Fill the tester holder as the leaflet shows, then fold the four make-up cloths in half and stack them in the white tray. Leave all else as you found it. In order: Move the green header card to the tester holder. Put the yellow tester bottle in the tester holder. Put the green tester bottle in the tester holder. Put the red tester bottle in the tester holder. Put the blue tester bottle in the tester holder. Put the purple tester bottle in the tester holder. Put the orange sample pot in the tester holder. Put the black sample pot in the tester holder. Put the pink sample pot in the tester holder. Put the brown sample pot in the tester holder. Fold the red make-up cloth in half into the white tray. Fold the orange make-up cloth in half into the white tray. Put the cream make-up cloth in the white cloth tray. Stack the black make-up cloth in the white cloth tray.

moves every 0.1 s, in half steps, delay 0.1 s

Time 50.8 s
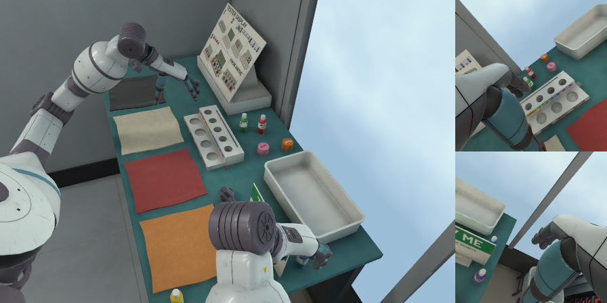C544 R538667340500600500596500527119t521486652i530630654m506630655e512683242 L462680502500600500403500474119t521513652i530370654m506370654e349696499

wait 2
R500502500 L500502500
Re496496495 Le499500498
Re491492492 Le497498497
R500500500e491488490 Le496494495
Re489490491 Le496496493
Re488488489 Le498498492
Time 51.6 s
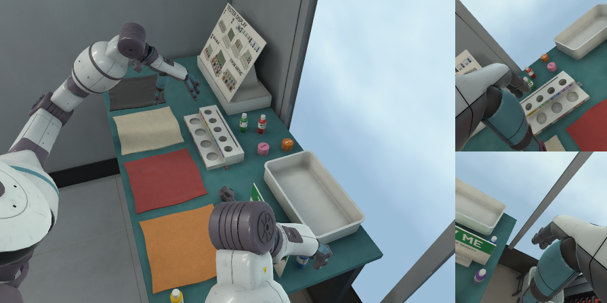C544 R538667340500600500596500527119t521486652i530630654m506630655e510681240 L462680502500600500403500474119t521513652i530370654m506370654e348696498

Re486484488 Le495496491
Re485484486 L500504500e495496491
Re485482486 Le495492489
Re485482486 Le495494489
R500502500e485482486 Le495492489
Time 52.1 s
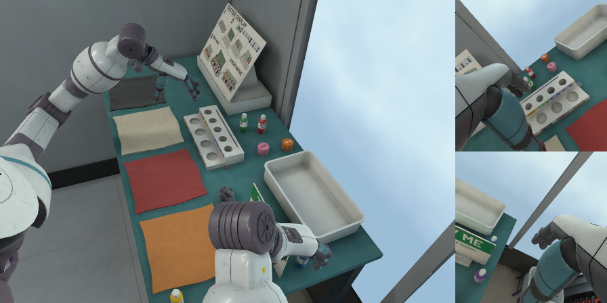C544 R538667340500600500596500527119t521486652i530630654m506630655e507676237 L462680502500600500403500474119t521513652i530370654m506370654e347694495

Re486484488 Le495492489
Re486482488 Le495492489
Re486482488 Le495492489
Re486482488 Le495492489
Re486482489 L500500500e494492487
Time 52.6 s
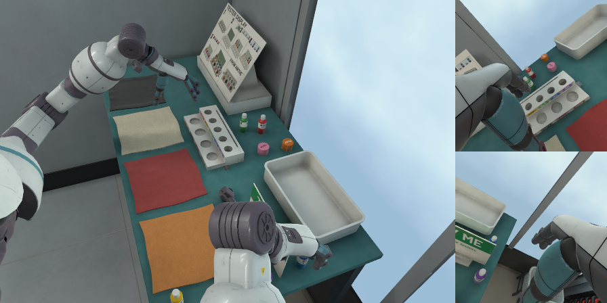C544 R538667340500600500596500527119t521486652i530630654m506630655e503672234 L462680502500600499403500474119t521513652i530370654m506370654e345693492

Re486478488 Le494490487
R500500500e486478488 Le494488487
Re486478488 Le494488487
R500498500e486478488 Le494488487
Re486478489 L500500500e494490487
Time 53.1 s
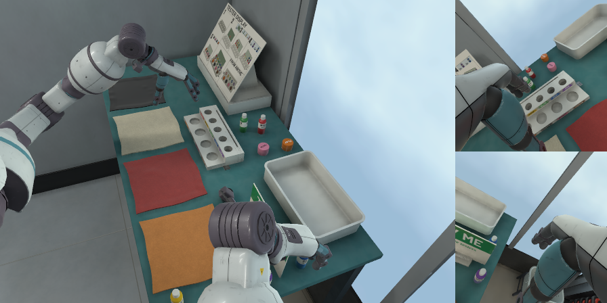C544 R538667340500600500596500527119t521486652i530630654m506630655e500666231 L462680502500600499403500474119t521513652i530370654m506370654e344690489

Re489482491 L500498500e497490488
L500498500e498492492
R500498500 Le499494496
hold
hold
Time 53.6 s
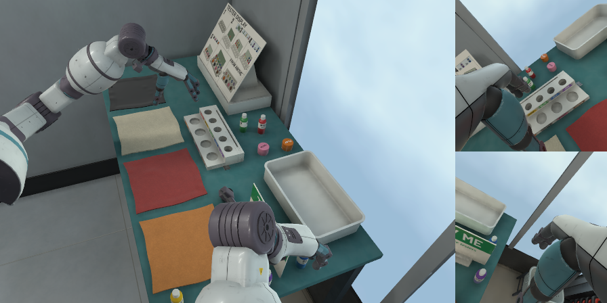C544 R538667340500600500596500527119t521486652i530630654m506630655e498663229 L462680502500600500403500474119t521513652i530370654m506370654e343688487

hold
R500498508t500503501i500497501m500497500
R499500519t500506501i500494501m500493500
R501504533500498500500t500509501i500491501m500490500
R502506541t500510501i500490500m500489500
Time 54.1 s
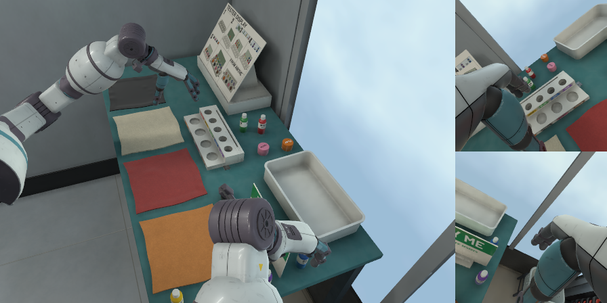C544 R538667343500600500596500528110t521493653i530623655m506624654e499664233 L462680501500600500403500474119t521513652i530370654m506370654e343688487

R500506550500496500500t500511500i500490500m500489500
R501504554t500511500i500490500m500489500
R503506558t500510500i500490500m500489500
R501506558499498498500t500510500i500489500m500489500
R501506558499496498500t500511500i500489500m500489500e514498548
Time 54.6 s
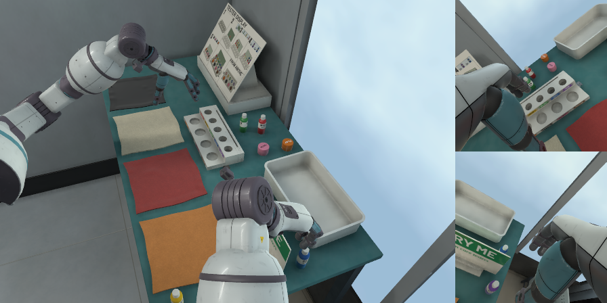C544 R538669357500600499596501530078t521508654i530607655m506606654e504665245 L462680502500600500403500474119t521513652i530370654m506370654e343688487

R503506558t500510500i500489500m500489500e513496544
R502506556502498499500t500509500i500489500m500489500e512498547
R502508556502498499500t500509500i500489500m500489500e510502547
R502506556502496499500t500509500i500495500m500495500
R501508558t500503500m500499500
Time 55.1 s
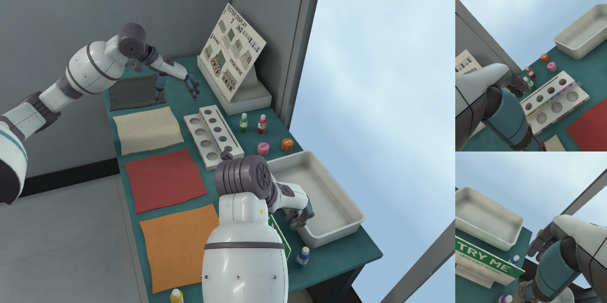C544 R539671372500600500595500532047t521523654i530590655m506590655e507664258 L462680502500600500403500474119t521513652i530370654m506370654e343688487

R502510556500496500500t500506499i500493499m500496499
R502510556t500500499i500497500m500498500
R501514554t500503500m500498500
R501522552501498498500t501509499i500495499m500498500
R502534543t500500501i500501500m500499500e500510529
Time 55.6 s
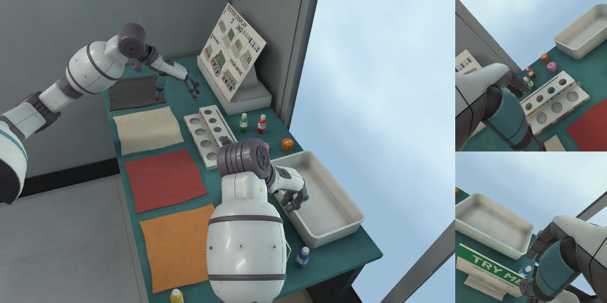C544 R539675386500600500594500534039t522528653i530586655m506588654e508666270 L462680502500600500403500474119t521513652i530370654m506370654e343688487

R504542534t500499500m500500501e498516521
R503544524m500501500e496520514
R501542518e494520508
R501534512
R500526508
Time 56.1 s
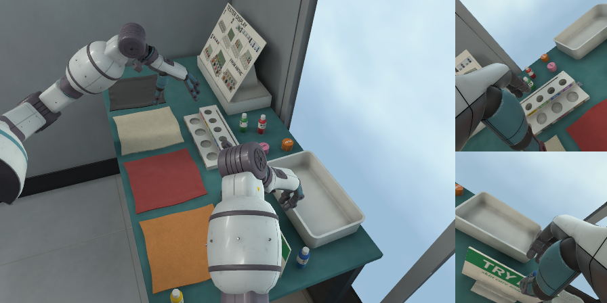C544 R540685392500600500594500535040t522527653i530588655m506588654e507670274 L462680502500600500403500474119t521513652i530370654m506370654e343688487

R501514504500500500500
hold
hold
hold
R500506500t500503500i500496500m500497500
R500512500t500507500i500495500m500493500
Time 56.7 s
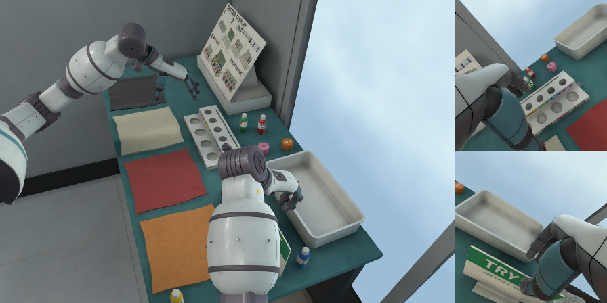C544 R540687393500600500594500535039t522528653i530587655m506588654e507671274 L462680502500600500403500474119t521513652i530370654m506370654e343688487

R501520502t500510500i500495500m500494500
R501522502t500504500i500494500m500495500
R501528502500498500500t500503500i500495500m500496500
R502530501t500499500i500499500m499500500
R502532501t500508498i500495498m500498499
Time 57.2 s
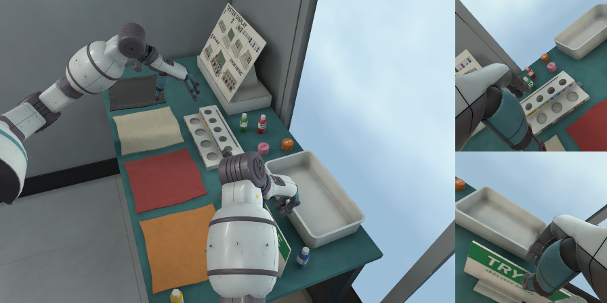C544 R540693393500600500593500535024t522535653i530579655m506580654e506674274 L462680502500600500403500474119t521513652i530370654m506370654e343688487

R501532502t499500500i500499500m500499500
R500532500t500499500i501500500m501500500
R500532500t501508498i500495499m500497499e495512491
R500530500t500499500i500500501m500499500e498510492
R500526500t500502500i500498500e496510495
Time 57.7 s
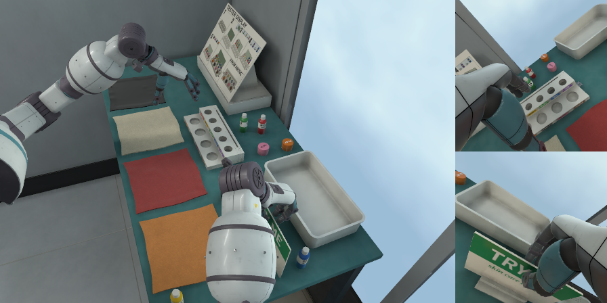C544 R540701393500600500593500536014t522542651i530575654m506578653e504678272 L462680502500600500403500474119t521513652i530370654m506370654e343688487

R500520500t501509498i500493498m500497499
R500514500t500498501i500501500m500501501
Ri500504501m500501501
Rt499493502
hold
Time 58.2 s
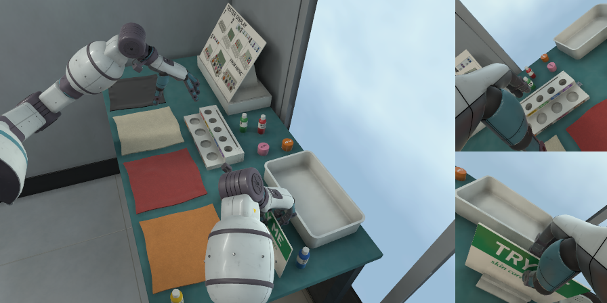C544 R540705393500600500594500535020t521538653i530578655m506579655e504680272 L462680502500600500403500474119t521513652i530370654m506370654e343688487

R500500500
Rt500502500i500497500m500498500
Rt500505500i500494500m500495500
Rm500495500
Rt500504500i500494500m500494500
Rt500504500i500494500m500494500
Rt500504500i500494500m500494500
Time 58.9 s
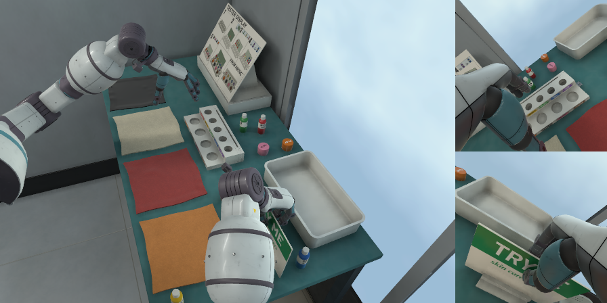C544 R540705393500600500594500535008t522543653i530571655m506572655e504680272 L462680502500600500403500474119t521513652i530370654m506370654e343688487

Rt500504500i500494499m500494499
Rt500504500m500495499
Rt500504498i500496498m500499499
Rt501513495i499491496m500497498
Rt502521491i499486494m500494496
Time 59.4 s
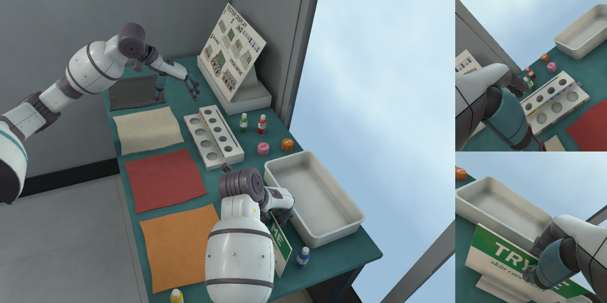C544 R540705393500600500594500535000t522546653i530566654m506567654e504680272 L462680502500600500403500474119t521513652i530370654m506370654e343688487

Rt502522491i499485494
Rt502521492
Rm501494497
hold
hold
R500494500
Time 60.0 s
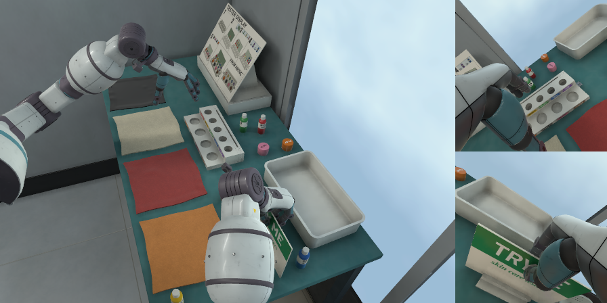C544 R540705393500600500594500535000t522547652i530566654m506567654e504680272 L462680502500600500403500474119t521513652i530370654m506370654e343688487

R500488500
R501478502501500502500
R501474502
R502468499
R502466499
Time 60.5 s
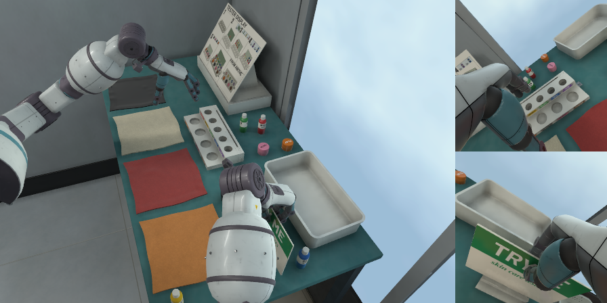C544 R540699393500600500594500535000t521547652i530565654m506567654e504677273 L462680502500600500403500474119t521513652i530370654m506370654e343688487

R500462500
R500462500e509476503
R500464500
R502464499
R500464500
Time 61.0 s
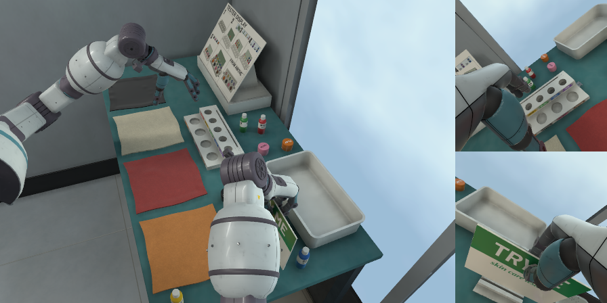C544 R540690393500600500594500535000t521547652i530565654m506567654e506673274 L462680502500600500403500474119t521513652i530370654m506370654e343688487

R500462500
R500468500
R500470500
R502478499
R500482500
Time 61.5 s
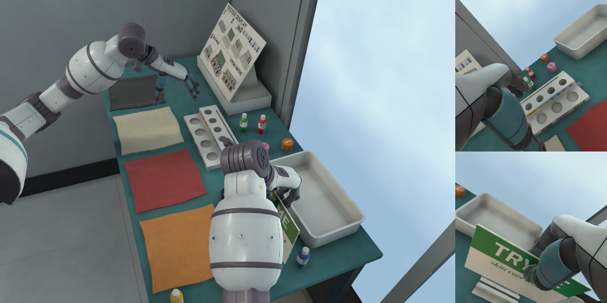C544 R541682393500600500593500535000t521547652i530565654m506567654e507669276 L462680502500600500403500474119t521513652i530370654m506370654e343688487

hold
R500496500
hold
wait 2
B500503500
B501506501
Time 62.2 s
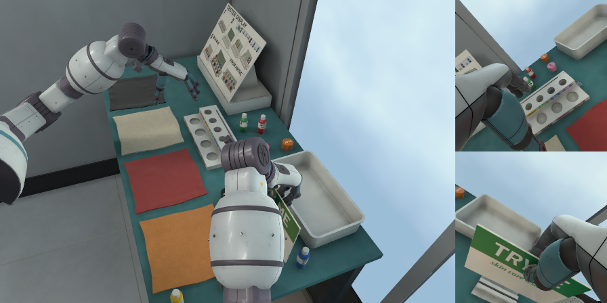C544 R541681393499600500594500535000t521547652i530565654m506567654e508668276 L462680502500600500403500474119t521513652i530370654m506370654e343688487

B501510502
B501513502
B502516502
B502518503
B502521503
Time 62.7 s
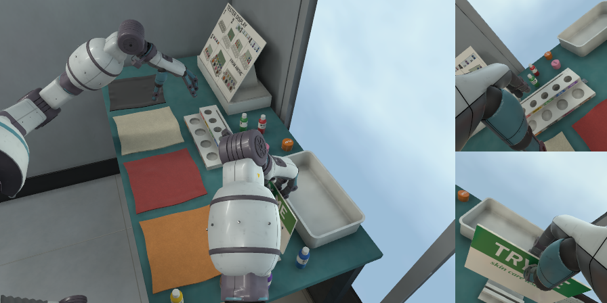C544 R539681402500600500593500536000t521547652i530565654m506567654e507668284 L459680509500600500404500473119t521513652i530370654m506370654e340688494

R501500502 B502524503
B503527504
B503530505
B503532505
B504534505
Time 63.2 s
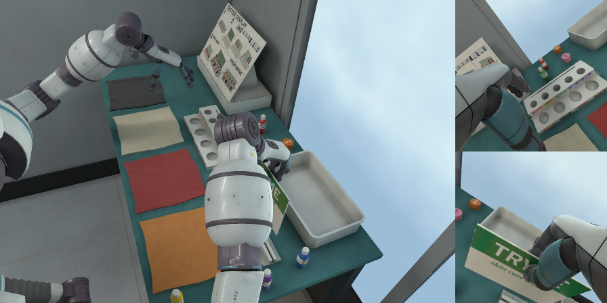C544 R535681418499600500593500538000t521547652i530565654m506567654e505668300 L454680525500600500404500472119t521513652i530370654m506370654e335688508

B504535505
B504537506
B504538506
B504540506
B504541506
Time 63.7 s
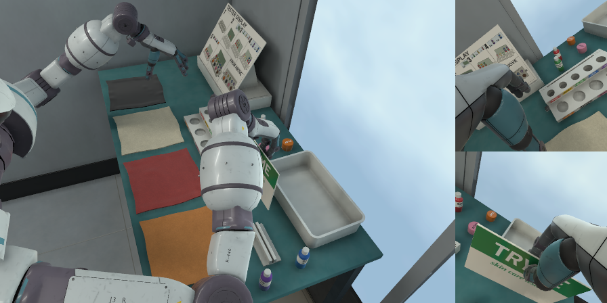C544 R530681441499600500592500539000t521547652i530565654m506567654e502668322 L447680546500600500405500470119t521513652i530370654m506370654e329688526

B504542506
B504542506
B504542506
B504541506
B504541506
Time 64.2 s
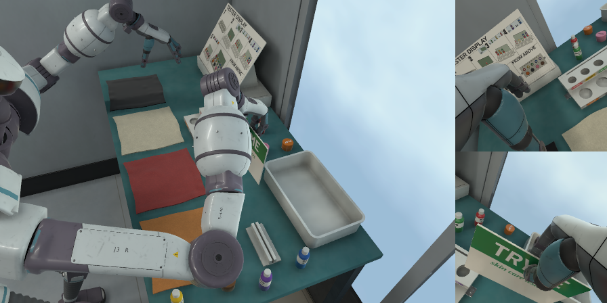C544 R524681466500600500591500541000t521547652i530565654m506567654e498668347 L438680569500600500405500468119t521513652i530370654m506370654e320688547

B504541506
B504540506
B504539506
B504538506
B504536506
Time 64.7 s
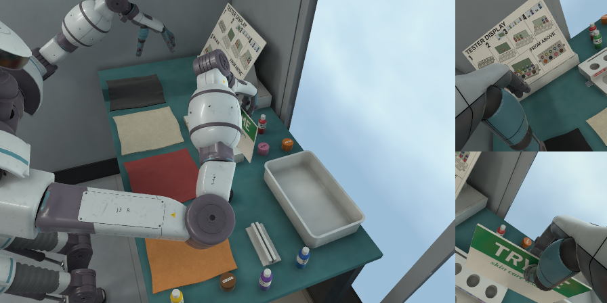C544 R517681490500600500590500543000t521547652i530565654m506567654e494668370 L429680591500600500406500466119t521513652i530370654m506370654e312688566

B504534505
B503532505
Rt503521492m500495498 B503530504
B503527504
B503525504
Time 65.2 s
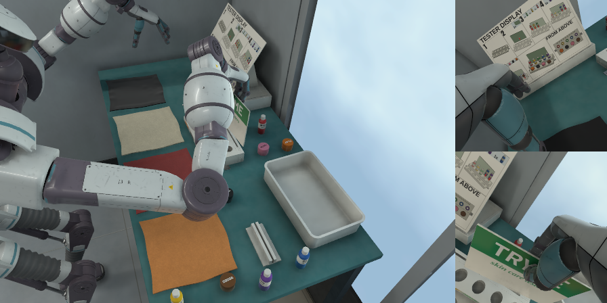C544 R511681508500600500589500545000t522547652i530565654m506567654e491668388 L422680608500600500407500464119t521513652i530370654m506370654e305688581

B502522504
B502520503
B502516502
B502513502
B501510501
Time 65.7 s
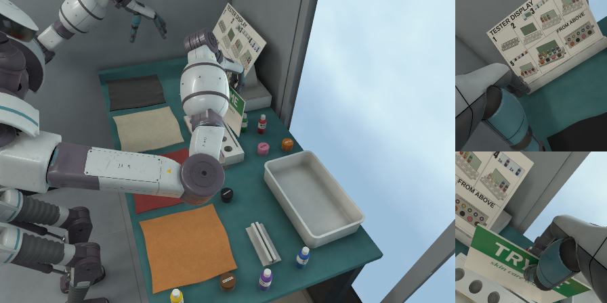C544 R508681519500600500589500546000t522547652i530565654m505567654e489668399 L418680618500600499407500463119t521513652i530370654m506370654e301688590

B500507501
hold
hold
hold
hold
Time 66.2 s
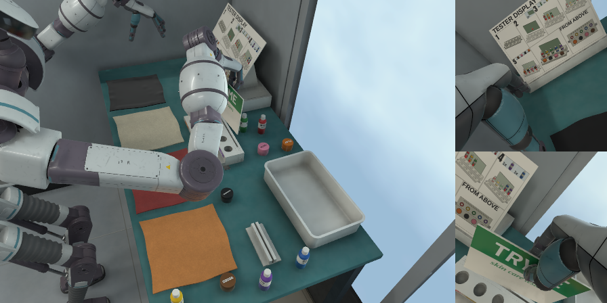C544 R507681521500600500589500546000t522547652i530565654m505567654e488668401 L417680620500600500407500463119t521513652i530370654m506370654e300688592

hold
hold
hold
hold
hold
R500504500500502500500
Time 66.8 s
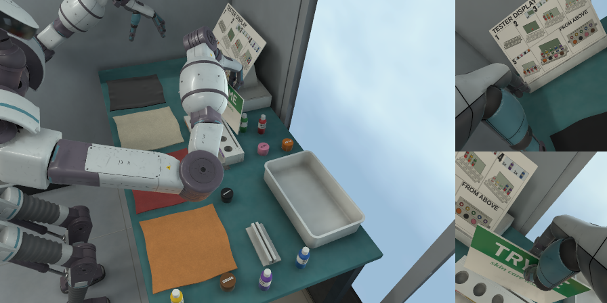C544 R507681521500600500589500546000t522547652i530565654m505567654e488668401 L417680620500600500407500463119t521513652i530370654m506370654e300688592

R499506498501504498500
R501512498501504496500
R501514496503506495500
R501518496503508495500
R501520496503508495500
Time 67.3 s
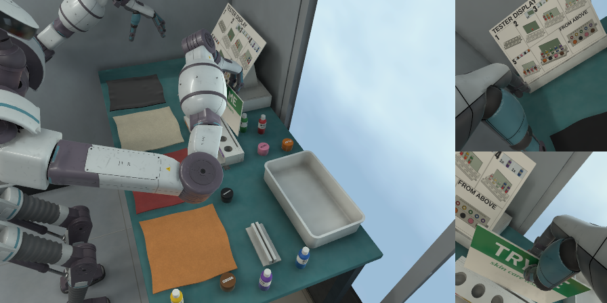C544 R508683521502600501591497542000t522547652i530565654m505567654e487671400 L417680620500600500407500463119t521513652i530370654m506370654e300688592

R503520495502508493500
R501520496502508493500
R501518496503508495500
R501518498501506498500
R501520498499504498500
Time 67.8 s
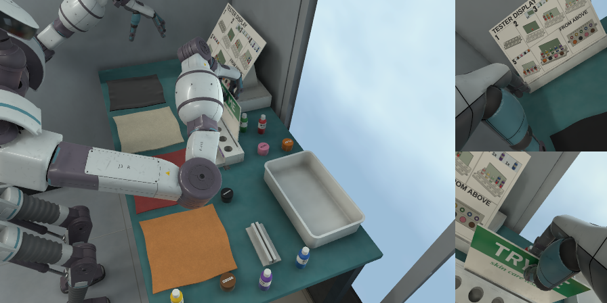C544 R508689519507600503593492535000t522547652i530565654m505567654e486674398 L417680620500600500407500463119t521513652i530370654m506370654e300688592

R500520500
R500518500
R500514500
hold
hold
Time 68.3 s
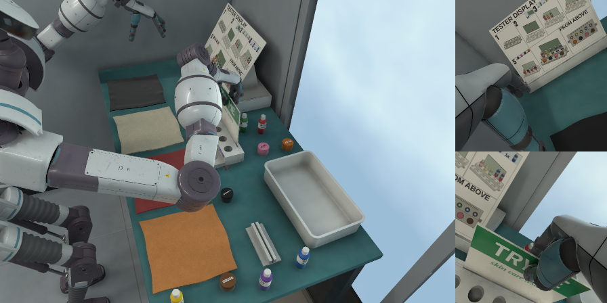C544 R508693519508600503594492534000t522547652i530565654m505567654e486676398 L417680620500600500407500463119t521513652i530370654m506370654e300688592

hold
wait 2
R501502502
R501504502
R500506500
R500506500
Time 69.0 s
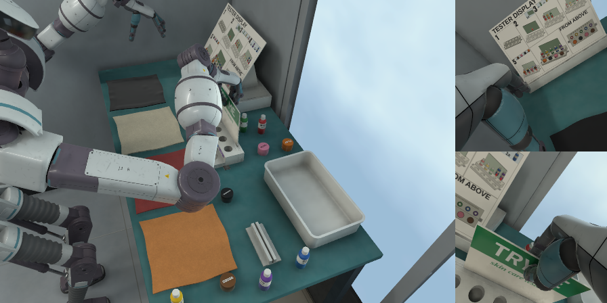C544 R508693520508600503593492535000t522547652i530565654m505567654e486676398 L417680620500600500407500463119t521513652i530370654m506370654e300688592

R500506500e501498496
R500506500e501498496
R500506500e501500496
R500508500
R500500500
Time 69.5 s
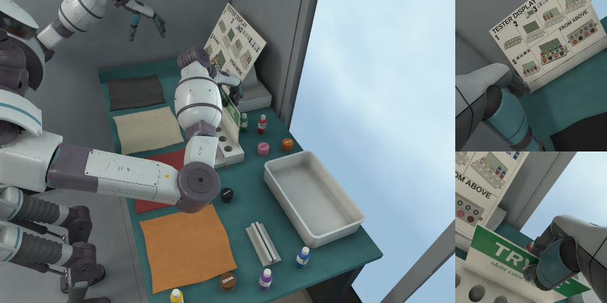C544 R508694520508600503593491534000t521547652i530565654m505567654e486676398 L417680619500600500407500463119t521513652i530370654m506370654e300688592

hold
hold
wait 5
R500498500
R502498501
hold
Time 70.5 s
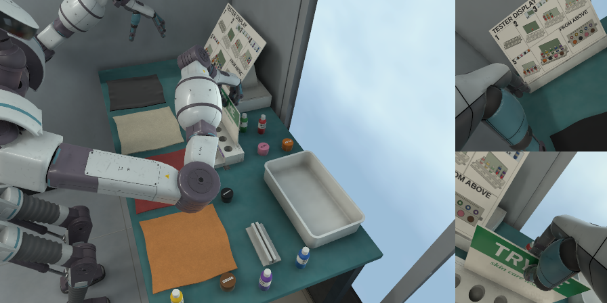C544 R509694520508600503593492535000t522547652i530565654m505567654e486676398 L417680620500600500407500463119t521513652i530370654m506370654e300688592

hold
R500500500502502499500
R500502500
R500506500500500500500
R500506500
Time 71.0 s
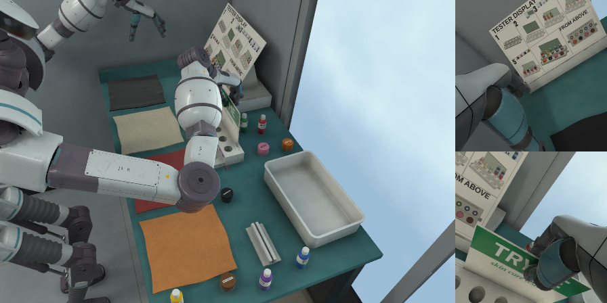C544 R509694520508600503594491534000t522547652i530565654m505567654e486676398 L417680620500600500407500463119t521513652i530370654m506370654e300688592

R500510500
R500512500
R500500500
hold
hold
hold
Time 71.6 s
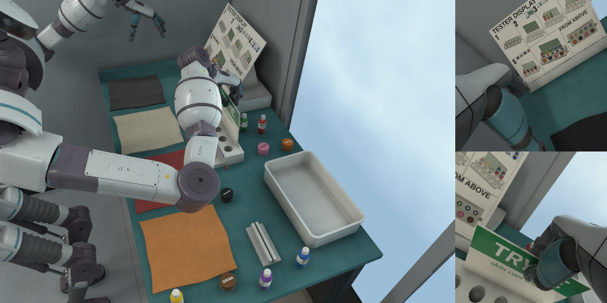C544 R509695520508600503594492534000t522547652i530565654m505567654e486677398 L417680620500600500407500463119t521513652i530370654m506370654e300688592

hold
hold
hold
R500498500
R499498498499500498500
hold
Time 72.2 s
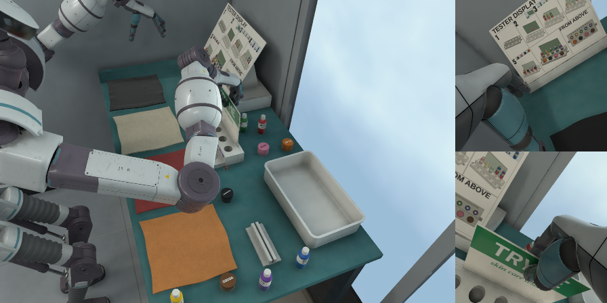C544 R509694520508600503594491534000t522547652i530565654m505567654e486676398 L417680620500600500407500463119t521513652i530370654m506370654e300688592

hold
hold
R500504500
R500506500
R500508500
R500506500
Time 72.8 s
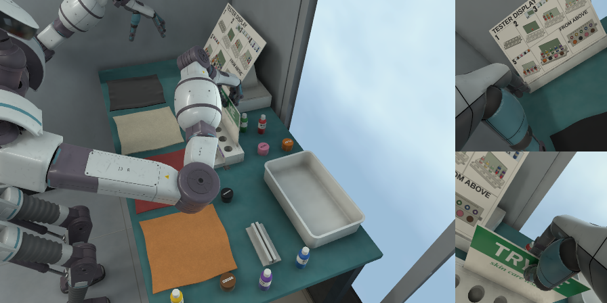C544 R509695520509600503594491534000t522547652i530565654m505567654e485677398 L417680620500600500407500463119t521513652i530370654m506370654e300688592

R500508500
R500508500
R500508500
R498506501
R498506501
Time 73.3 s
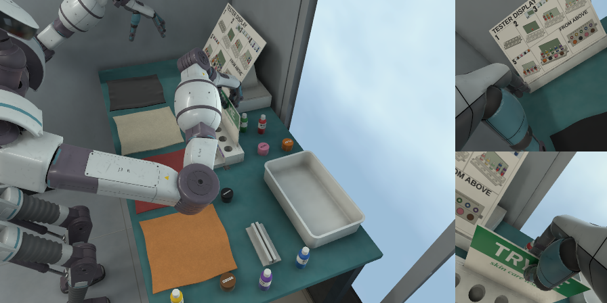C544 R509697520509600503594491534000t522547652i530565654m505567654e485678397 L417680620500600500407500463119t521513652i530370654m506370654e300688592

R500508500
R500508500
R500508500
R500506500
R500508500
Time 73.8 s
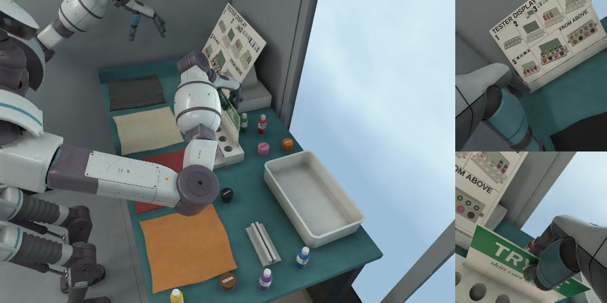C544 R509699520509600503594491534000t522547652i530565654m505567654e485679397 L417680620500600500407500463119t521513652i530370654m506370654e300688592

R500508500
R500508500
R500506500
R500506500
R500508500
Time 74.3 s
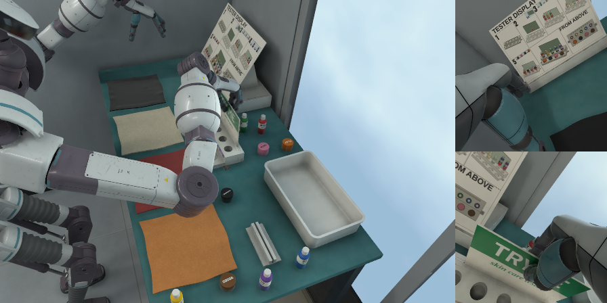C544 R509700520509600503594491534000t521547652i530565654m505567654e484680397 L417680620500600500407500463119t521513652i530370654m506370654e300688592

R500510500
R500500500
hold
hold
hold
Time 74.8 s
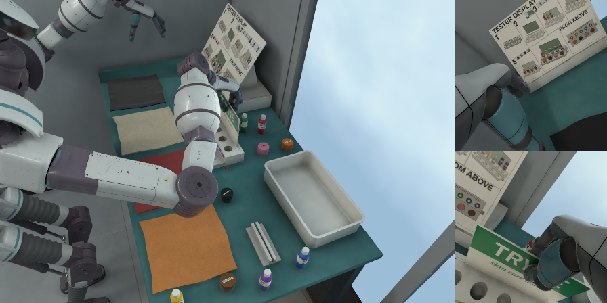C544 R509700520509600503594491534000t521547652i530565654m505567654e484680397 L417680620500600500407500463119t521513652i530370654m506370654e300688592

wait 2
Rt502518494i499488495
Rt501508498i500495498m500498499
Rt500499500i500501500m500501500
hold
R500502500t500499500m500501500
Ri500501500m500501500
Rt500498500i500502500m500502500
Rt500494500i500508500m500507500
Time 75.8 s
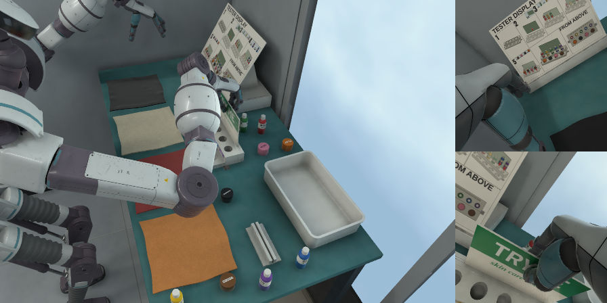C544 R509700520509600503594491534004t521545653i530568655m505569654e484680397 L417680620500600500407500463119t521513652i530370654m506370654e300688592

Rt500489500i500512500m500510500
Rt500492500i500510500
Rt500497500i500505500
hold
hold
hold
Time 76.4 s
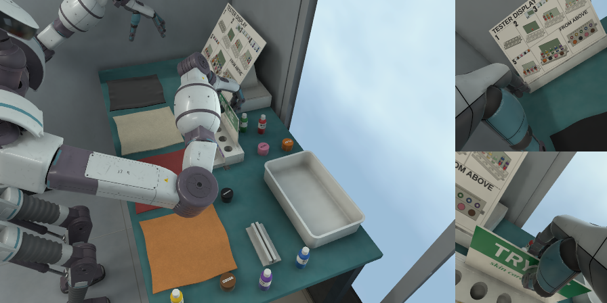C544 R509701520509600503594491534022t521536653i530579654m505579654e484680397 L417680620500600500407500463119t521513652i530370654m506370654e300688592

R500484500t500497500i500503500m501504500
R500464500t500493500i500507500m501507500
R500440500t500490500i500510500m500510500
R499428496t500491500i500509500m500509500
R495424476i500506500e514460492
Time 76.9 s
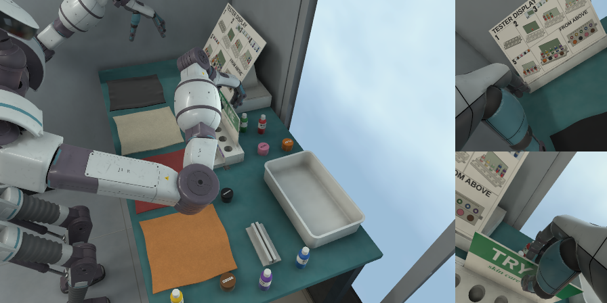C544 R509692519509600503594491534038t521529653i530587654m506587654e486676399 L417680620500600500407500463119t521513652i530370654m506370654e300688592

R492430452
R487454427498496501500
R484482411496490501500
R482502403494488502500e496502403
R481508401496490501500e491502398
